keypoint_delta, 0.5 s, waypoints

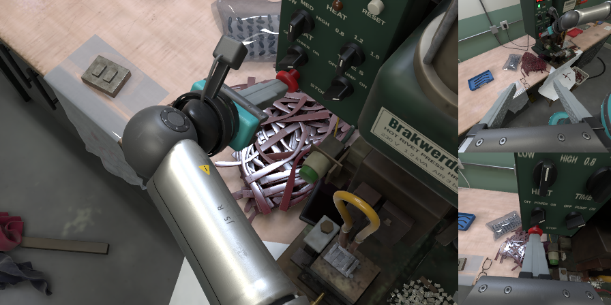R 44 582 351, 52 60 60, 76 0 -65, 0. L -442 433 298, 78 59 20, 26 -1 -96, 80. Camera 1793, -2 91 41, 100 3 0

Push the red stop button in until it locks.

R509501509499499501499499501 L500500500
